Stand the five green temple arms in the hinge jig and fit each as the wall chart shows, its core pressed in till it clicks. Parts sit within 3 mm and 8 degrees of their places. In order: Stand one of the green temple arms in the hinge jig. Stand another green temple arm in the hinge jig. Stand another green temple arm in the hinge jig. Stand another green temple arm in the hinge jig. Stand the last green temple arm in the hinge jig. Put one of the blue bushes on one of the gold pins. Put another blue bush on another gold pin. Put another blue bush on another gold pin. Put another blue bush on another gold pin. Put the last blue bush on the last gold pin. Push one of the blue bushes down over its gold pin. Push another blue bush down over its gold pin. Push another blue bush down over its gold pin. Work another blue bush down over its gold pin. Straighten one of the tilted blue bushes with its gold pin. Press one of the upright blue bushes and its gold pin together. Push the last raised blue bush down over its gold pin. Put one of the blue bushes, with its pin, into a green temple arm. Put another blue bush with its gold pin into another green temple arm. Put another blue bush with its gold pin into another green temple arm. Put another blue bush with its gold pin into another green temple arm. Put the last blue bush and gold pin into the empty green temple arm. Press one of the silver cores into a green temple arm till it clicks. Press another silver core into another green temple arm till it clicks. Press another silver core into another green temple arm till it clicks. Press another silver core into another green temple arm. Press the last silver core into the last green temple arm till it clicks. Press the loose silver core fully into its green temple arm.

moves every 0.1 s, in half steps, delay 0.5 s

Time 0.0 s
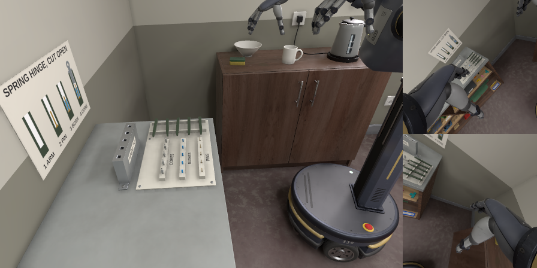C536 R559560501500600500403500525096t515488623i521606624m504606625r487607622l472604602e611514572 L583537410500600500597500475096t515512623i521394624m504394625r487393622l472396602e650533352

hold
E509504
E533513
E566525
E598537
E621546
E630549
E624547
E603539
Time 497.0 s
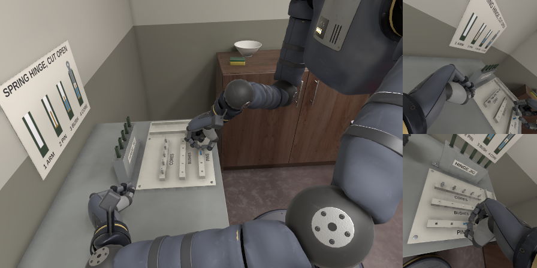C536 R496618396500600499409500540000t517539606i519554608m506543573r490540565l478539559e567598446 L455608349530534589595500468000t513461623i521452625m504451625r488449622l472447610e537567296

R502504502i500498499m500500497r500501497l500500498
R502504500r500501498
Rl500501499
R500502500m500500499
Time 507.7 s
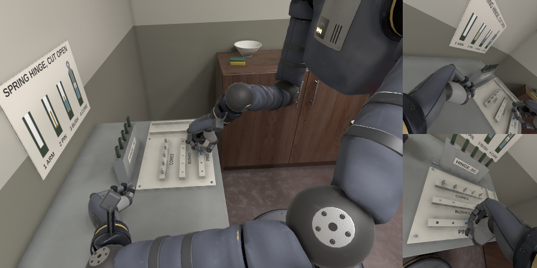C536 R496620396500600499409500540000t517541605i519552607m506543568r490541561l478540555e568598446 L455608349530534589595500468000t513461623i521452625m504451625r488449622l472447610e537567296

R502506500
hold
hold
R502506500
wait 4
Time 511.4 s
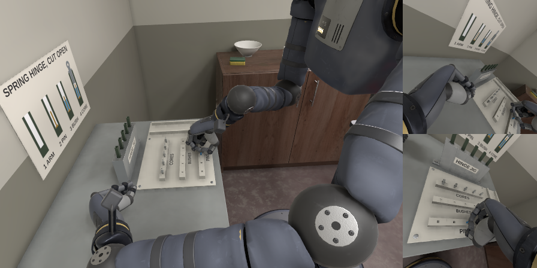C536 R496622396497600497409499541000t517540602i520553604m506543568r490541561l478540555e570598447 L455607349530534589595500468000t513461623i521452625m504451625r488449622l472447610e537567296

R504534504
R504526502i500498504m500500501
R502518502t501502503r500500501l501500501
R502512502m500500502
R502508500r500500501
R502504500t501501501i500499501
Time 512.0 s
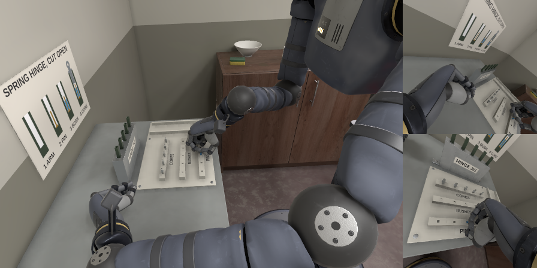C536 R496622396497600497409499541000t517540602i520553604m506543568r490541561l478540555e570598447 L455607349530534589595500468000t513461623i521452625m504451625r488449622l472447610e537567296

R502502500t500500499m500500499
R500498500t500499499i500501499
R500496500t500497499i500503499r500500499
R500494500t500496500i500504499
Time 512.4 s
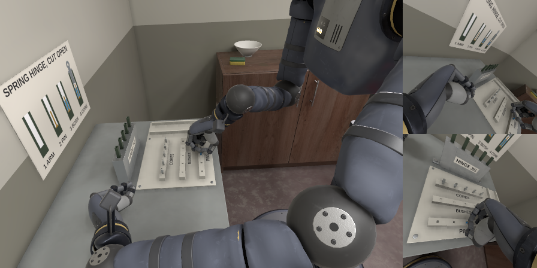C536 R496622396499600498409500541000t517540605i520552606m506543570r490541562l479540556e569598446 L455608349530534589595500468000t513461623i521452625m504451625r488449622l472447610e537567296

R500494500t500496501i499506501m500500502r500500502l500499501
R500494500i499505502m500500504l500500502
R500490500t501498501i499504502l500500502
R500486500i499502501r500500502l500500502
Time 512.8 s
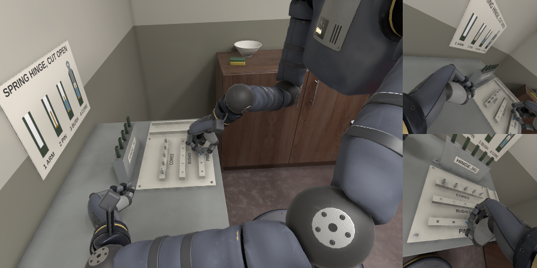C536 R496621396500600499409500540000t517539605i520552606m506543569r490541562l479540556e569598446 L455608349530534589595500468000t513461623i521452625m504451625r488449622l472447610e537567296

R500484500500494500500t500498501m500500501e490500507
R500484500500488502500e489500515
R500482498502480504500m500500501r500499501e491500523
R500480496502472506500e492498529
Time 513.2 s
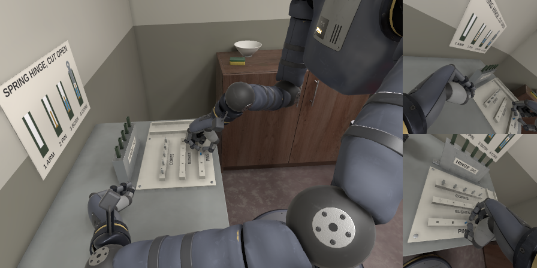C536 R496619396500600499409500540001t517535605i519559607m506543572r490541564l479540558e568598445 L455608349530534589595500468000t513461623i521452625m504451625r488449622l472447610e537567296

R500480496500468506500e492498534
R502482498500466506500e490498537
R502482498502468506500
R500482496500470506500
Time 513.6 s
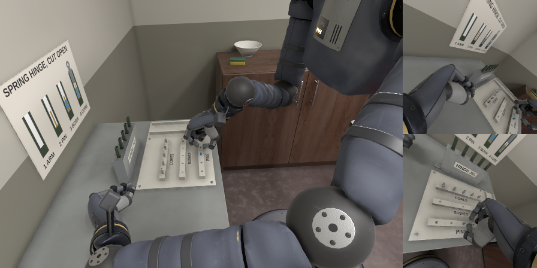C536 R496616396499600500406499535003t517533606i518560607m507543574r490541565l478540559e566598448 L455608349530534589595500468000t513461623i521452625m504451625r488449622l472447610e537567296

R498486498500476504500
R500492500500484502500
R500496500500492502500
hold
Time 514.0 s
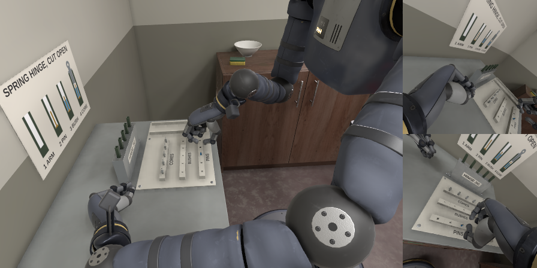C536 R496611395494600500401494511004t517533606i518560608m507543574r490540566l479540559e564598455 L455608349530534589595500468000t513461623i521452625m504451625r488449622l472447610e537567296

hold
hold
hold
Rt500499501i499502502 Li501497500
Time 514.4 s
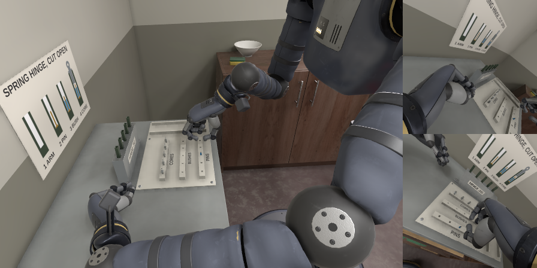C536 R496609395491600500401491495004t517533606i518560608m507543574r490540566l479540559e563597459 L455608349530534589595500468000t513461623i521452625m504451625r488449622l472447610e537567296

Rt501492509i498510511
Rt501480517i497527518
Rt501466516i497536513
Rt498466507i500529504
Rt497477500i501516498
Rt497489497i501506498 Li500498500
Rt499496499
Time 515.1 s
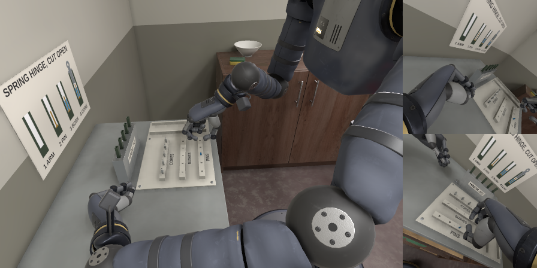C536 R496609395491600500401491495020t518524617i515574621m507543574r490540566l479540559e563597460 L455608349530534589595500468000t513461623i522452625m504451625r488449622l472447610e537567296

hold
Rt500511501i500488501
Rt500516502i500482502
Rt500514501i500485501
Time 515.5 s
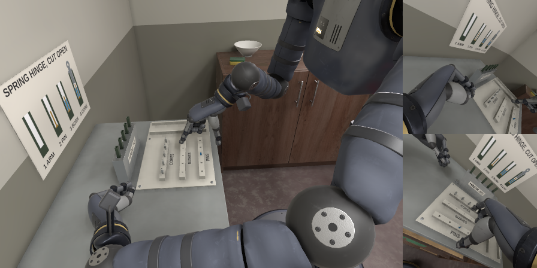C536 R496609395491600500401491495068t516490624i515603624m507543574r490540566l479540559e563597460 L455608349530534589595500468000t513461623i522452625m504451625r488449622l472447610e537567296

Rt500511500i500487500
Rt500510500i500489500
Rt500511500i500488500
Rt500510500i500488500
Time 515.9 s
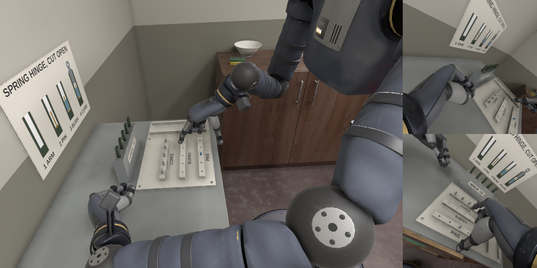C536 R496609395491600500401491495060t515495624i515597625m507543574r490540566l479540559e563597459 L455608349530534589595500468000t513461623i521452625m504451625r488449622l472447610e537567296

Rt500509500i500488500
Rt500509500i500488500
Rt500510500i500494500
Rt500512500i500494500
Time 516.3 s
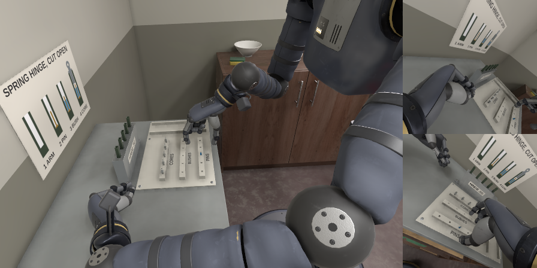C536 R496609395491600500401491495033t515512625i515577626m507543574r490540566l479540559e563597459 L455608349530534589595500468000t513461623i521452625m504451625r488449622l472447610e537567296

Rt500505499i501494499
Rt501518494i503479493m500500498r500501498l500500499
Rt500505499i501496499m500501500r500501500l500499500
R500502500t501515496i502490496m500500498r500500498l501500499
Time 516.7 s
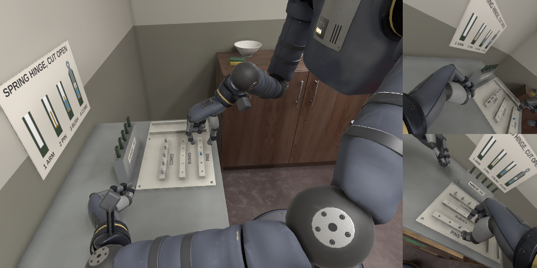C536 R496609395491600500401491495017t515522625i515564626m507543574r490540566l479540559e563597459 L455608349530534589595500468000t513461623i521452625m504451625r488449622l472447610e537567296

Rt499495502i498510503m500500501r500500501l501500501
Rt499495502
R500502500l500500501
hold
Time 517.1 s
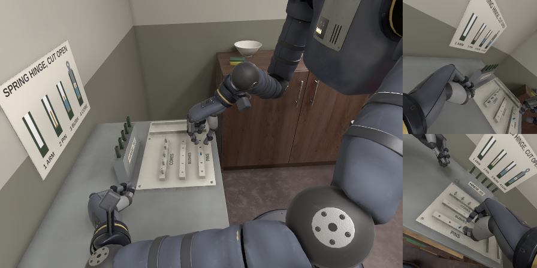C536 R496609395491600500401491495000t516537622i517550622m507543573r490540565l478540559e563597459 L455608349530534589595500468000t513461623i521452625m504451625r488449622l472447610e537567296

R502502500i500501500
R502502500
R500502500
R500504500
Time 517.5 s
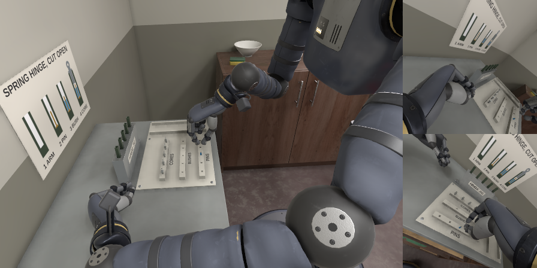C536 R496609395491600500401491495002t515534624i516559625m507543574r490541566l479539560e563597460 L455608349530534589595500468000t513461623i521452625m504451625r488449622l472447610e537567296

hold
R500502500
R500502500
R500502500
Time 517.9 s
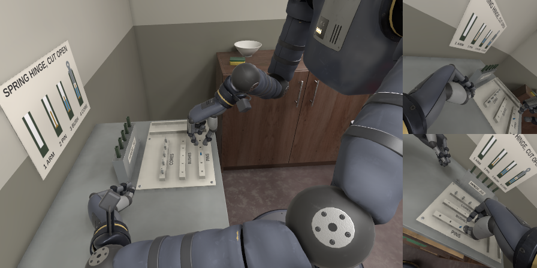C536 R496609395491600500401491495003t515534624i516560625m507544574r490541566l479539560e563597460 L455608349530534589595500468000t513461623i521452625m504451625r488449622l472447610e537567296

R500502500
R500502500
R500504502
hold
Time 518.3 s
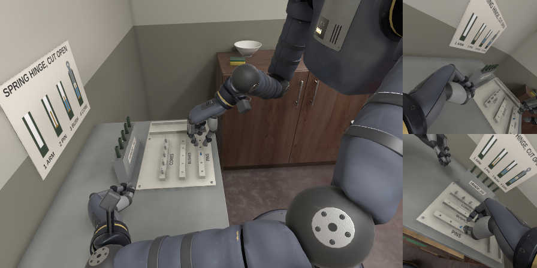C536 R496610395491600500401491495003t515534624i516560625m507544574r490541566l479539560e563597460 L455608349530534589595500468000t513461623i521452625m504451625r488449622l472447610e537567296

R500502500
R500502500
R500502500
R500502500
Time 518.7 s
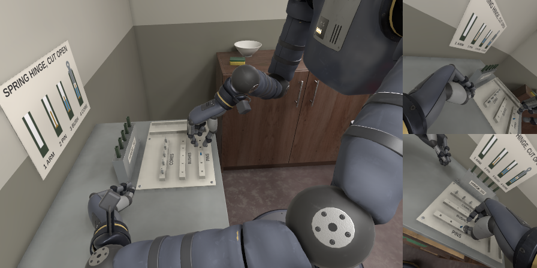C536 R496611395491600500401491495003t515534624i516560625m507544574r490541566l479539560e564597460 L455608349530534589595500468000t513461623i521452625m504451625r488449622l472447610e537567296

R500502500
R500502500
R500502500
R500502500
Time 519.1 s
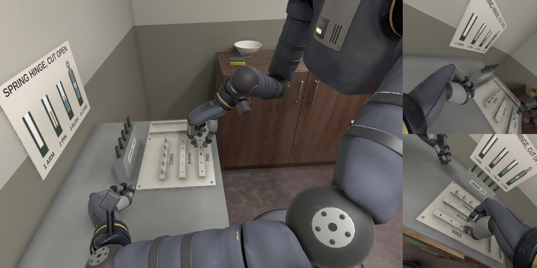C536 R496611395491600500401491495003t515534624i516560625m507544574r490541566l479539560e564597460 L455608349530534589595500468000t513461623i521452625m504451625r488449622l472447610e537567296

R500502500
hold
hold
Li500498500
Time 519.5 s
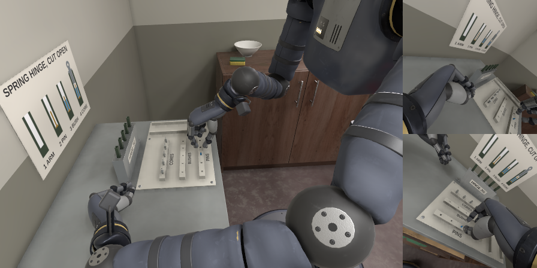C536 R496612395491600500401491495003t515534624i516560625m507544574r490541566l479539560e564597460 L455608349530534589595500468000t513461623i521452625m504451625r488449622l472447610e537567296

hold
R500500500
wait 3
R500504500
R502510500
R502516502e497498512
R500520502e491496519
R500520500e495496512
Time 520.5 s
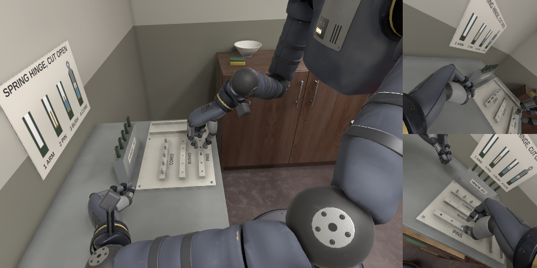C536 R496612395491600500401491495003t515534624i516560625m507544574r490541566l479539560e564597460 L455608349530534589595500468000t513461623i521452625m504451625r488449622l472447610e537567296

R500516500
R500510500
R500506500
R500504500
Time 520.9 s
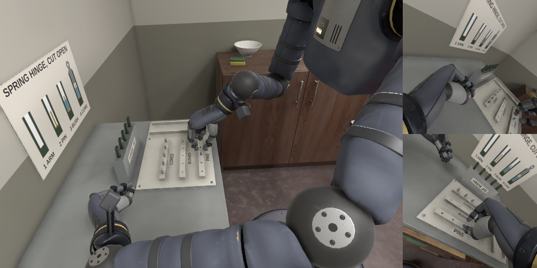C536 R496616395491600500401491495003t515534624i516560625m507544574r490541566l479539560e564597463 L455608349530534589595500468000t513461623i521452625m504451625r488449622l472447610e537567296

hold
hold
hold
hold
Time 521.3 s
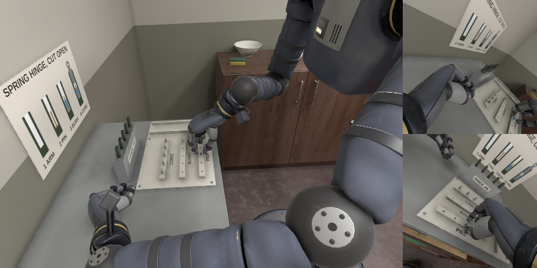C536 R496618395491600500401491495003t515534624i516560625m507544574r490541566l479539560e564597464 L455608349530534589595500468000t513461623i521452625m504451625r488449622l472447610e537567296

Rt500506500i500496500
hold
Rt500506500i500495500
Rt500505500i500495500
Rt500502500
Rt500503499i500498499m500500499r500500499l500500499
Rt501503499
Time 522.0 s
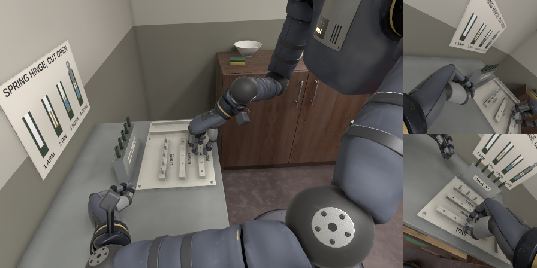C536 R496618395491600500401491495000t515536625i516558625m507544574r490541566l479539560e564597464 L455608349530534589595500468000t513461623i521452625m504451625r488449622l472447610e537567296

Rm500500498r500500498l500500499 Li501498500
hold
Li500497500
hold
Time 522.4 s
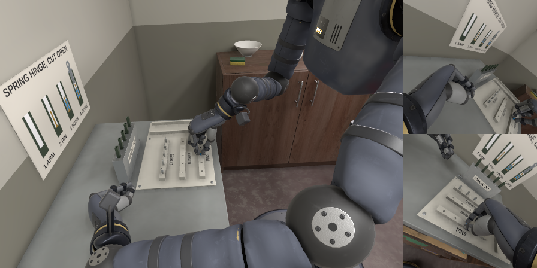C536 R496618395491600500401491495000t515539625i516555626m507543574r490541566l479539560e564597464 L455608349530534589595500468000t513461623i521452625m504451625r488449622l472447610e537567296

R500496500
R498492500
R486478499
R466464498
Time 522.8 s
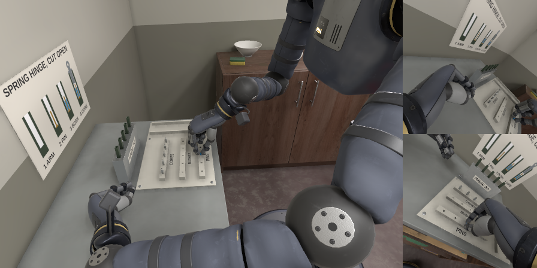C536 R496618395491600500401491495000t515540625i516556626m507544572r490541564l479539558e564597464 L455608349530534589595500468000t513461623i522452625m504451625r488449622l472447610e537567296

R440450497e435488480
R414440495e399472486
R397434494e387460486
R392432494e385446490
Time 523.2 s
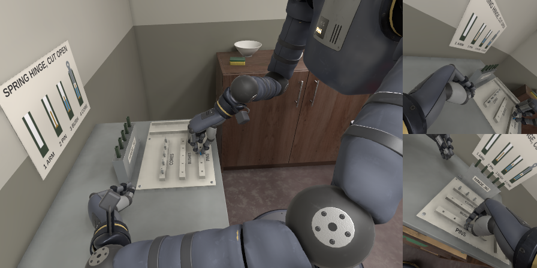C536 R495616395491600500401491495000t515540625i516556626m507544572r490541564l479539558e563596463 L455608349530534589595500468000t513461623i521452625m504451625r488449622l472447610e537567296

R394432494e386432498
R394434496e403434491
R402448495e431448478
R412466495e451458475
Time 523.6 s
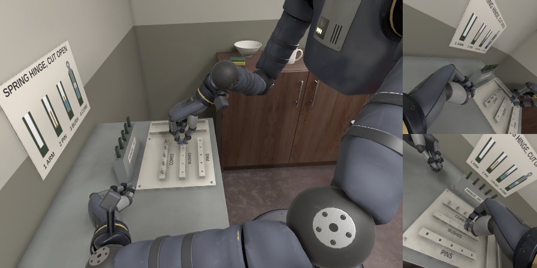C536 R477603394491600500401491495000t515540625i516556626m507544572r490541564l479539558e543591459 L455608349530534589595500468000t513461623i521452625m504451625r488449622l472447610e537567296

R430484496
R454500499
R476510501
R492512500
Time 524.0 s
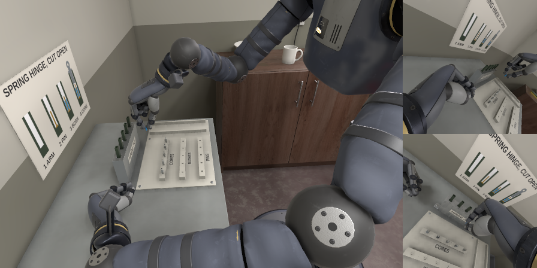C536 R454590393492600500400492495000t515540625i516556626m507544572r490541564l479539558e522577456 L455608349530534589595500468000t513461623i521452625m504451625r488449622l472447610e537567296

R498510500
R500508500
hold
R502502500
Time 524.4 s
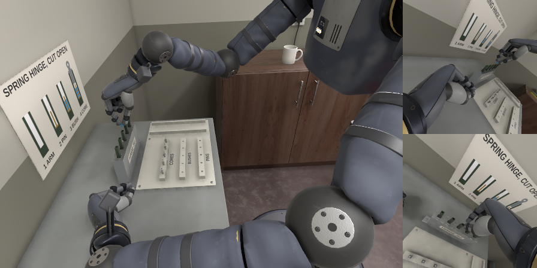C536 R443589392492600500400492494000t515540625i516556626m507544572r490541564l479539558e517573453 L455608349530534589595500468000t513461623i521452625m504451625r488449622l472447610e537567296

hold
hold
hold
hold
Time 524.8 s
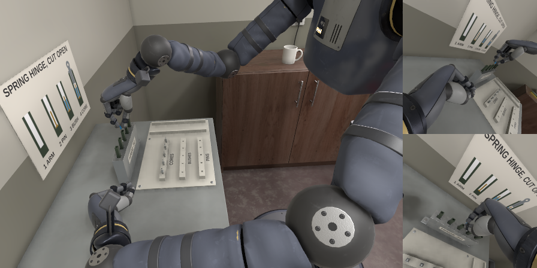C536 R442590392491600500401491495000t515540625i516556626m507544572r490541564l479539558e518573453 L455608349530534589595500468000t513461623i521452625m504451625r488449622l472447610e537567296

hold
R502502500
hold
R502504502
R502506502
R502506500
R500506500t499502499l500500499
hold
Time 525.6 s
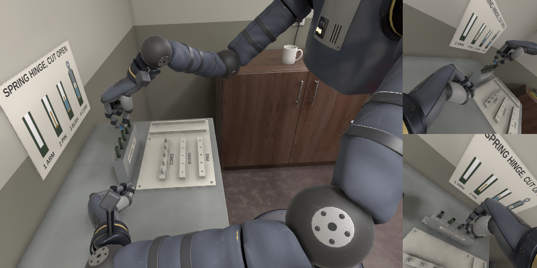C536 R443591392491600500401491495000t515540625i516556626m507544572r490541564l479539558e518574453 L455608349530534589595500468000t513461623i521452625m504451625r488449622l472447610e537567296

R500502500
hold
hold
hold
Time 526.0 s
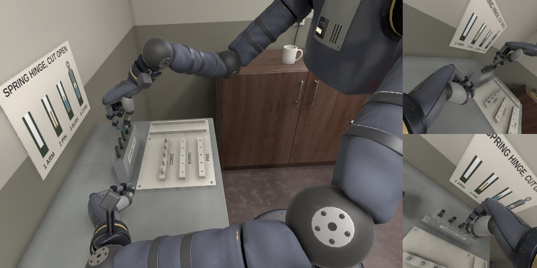C536 R443592392491600500401491495000t515540625i516556626m507544572r490541564l478539558e519574453 L455608349530534589595500468000t513461623i521451625m504451625r488449622l472447610e537567296

hold
R500502500
R500504500
R500504500
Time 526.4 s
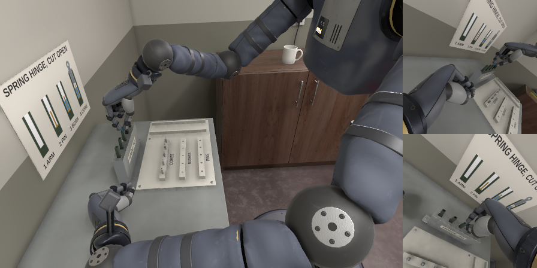C536 R443593392491600500401491495000t514540625i516556626m507544572r490540564l478539558e519574453 L455608349530534589595500468000t513461623i521451625m504451625r488449622l472447610e537567296

R502504500t501502500i500499500
R502502500t500501500
Rt500499500i500501500 Li500498500
Rt500497500i500502500
Rt500496500i500503500
Rt500495500i499504500
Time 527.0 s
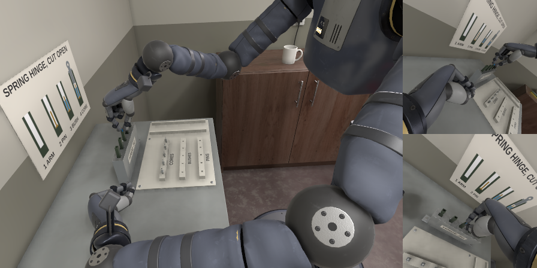C536 R443593392491600500401491495000t514540625i516556626m507544572r490540564l478539558e519575453 L455608349530534589595500468000t513461623i521451625m504451625r488449622l472447610e537567296

Rm500500501r500500501l500500501
Rt501498500i500501500m500500502r500500502
Rl501500501
Rl501500501
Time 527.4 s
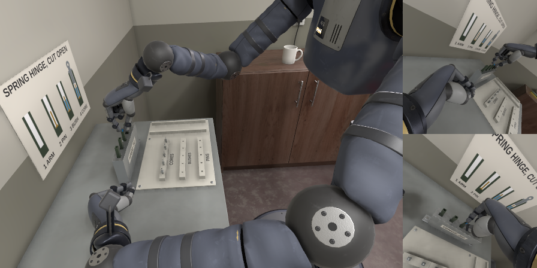C536 R443593392491600500401491494000t514537625i516558626m507544572r490540564l478539558e519575453 L455608349530534589595500468000t513461623i521452625m504451625r488449622l472447610e537567296

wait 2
R500498500
R502494500 Li501498500
R510490499
R528492496500502500500
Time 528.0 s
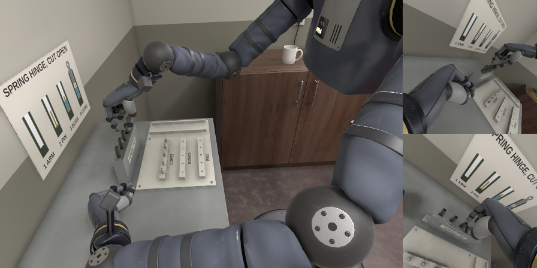C536 R443593392491600500401491495003t515534625i516560626m507543574r490540566l479539559e519575453 L455608349530534589595500468000t513461623i521452625m504451625r488449622l472447610e537567296

R549502487500504500500 Li500498500
R568524468500506500500
R581546451500510500500
R581560439500512498500e540532464
R571562440500512498500
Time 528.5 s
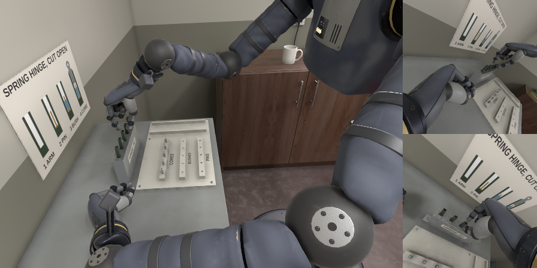C536 R446592392491600500401491495003t515534625i516560626m507543574r490540566l479539559e520575454 L455608349530534589595500468000t513461623i522452625m504451625r488449622l472447610e537567296

R550552457500510500500
R529538474
R511524489500502500500
R502514498
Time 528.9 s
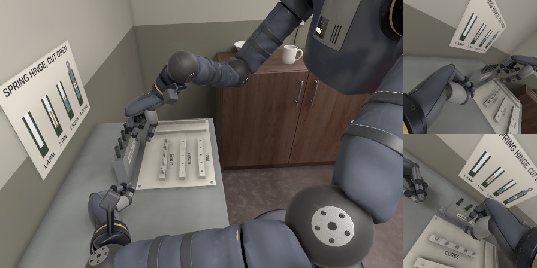C536 R462601382491600500400491502003t515534625i516560626m507543574r490540566l479539559e528582448 L455608349530534589595500468000t513461623i521452625m504451625r488449622l472447610e537567296

hold
hold
hold
hold
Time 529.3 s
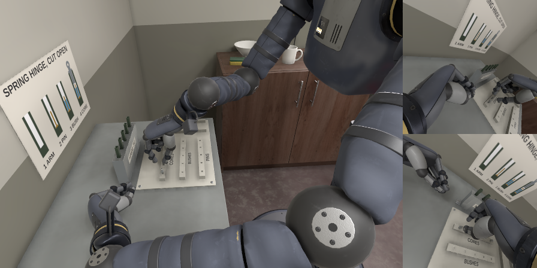C536 R470610375491600500401491507003t515534625i516560626m507543574r490540566l479539559e534586444 L455608349530534589595500468000t513461623i521452625m504451625r488449622l472447610e537567296

hold
R500504502
R500510502
R502516500
R500518500
R500518500
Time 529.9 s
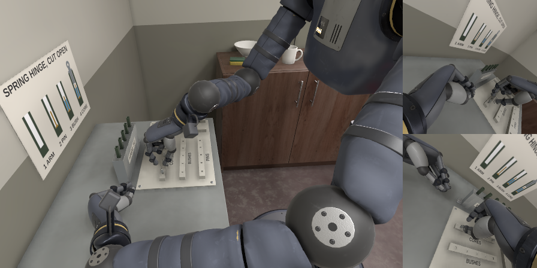C536 R469610375491600500401491507003t515534625i516560626m507543574r490540566l479539559e534586444 L455608349530534589595500468000t513461623i521452625m504451625r488449622l472447610e537567296

R500516500
R500512500
R500508500
hold
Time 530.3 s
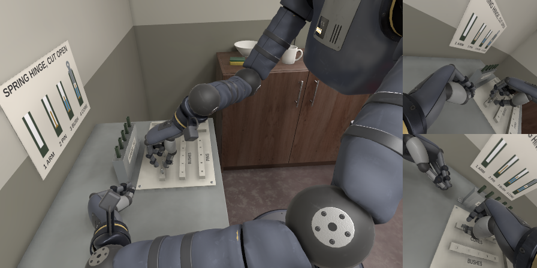C536 R470613375491600500401491507003t515534625i516560626m507543574r490540566l479539559e535586444 L455608349530534589595500468000t513461623i521452625m504451625r488449622l472447610e537567296

hold
hold
hold
hold
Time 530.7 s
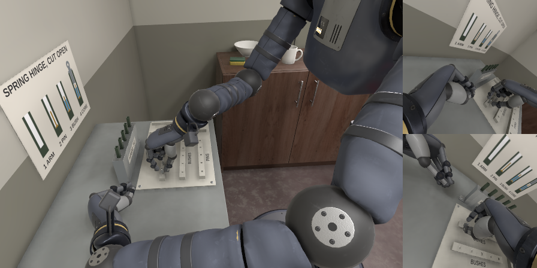C536 R469616375491600500401491507003t515534625i516560626m507543574r490540566l479539559e535587444 L455608349530534589595500468000t513461623i521452625m504451625r488449622l472447610e537567296

R500500502
Rt500505500i500494500
Rt500506500
Rt500506499i501493499
Rt500506499i501494499
Rt501505498i501494498m500500499r500500499
Rt501505498i501493498m500500497r500500497l500500498
Rt501506498
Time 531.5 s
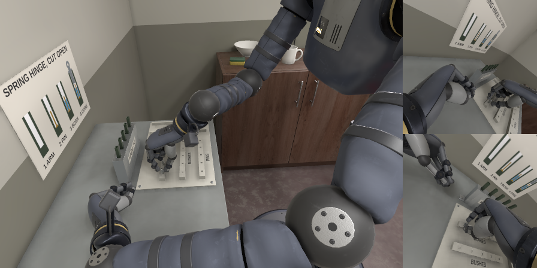C536 R469616375491600500401491507000t515538625i516555626m507543574r490540566l479539559e535587444 L455608349530534589595500468000t513461623i521452625m504451625r488449622l472447610e537567296

Rm500500497r500500497l500500497
Rm500500497r500500497
Rm500500497l500501498
R500494500 Li501497500
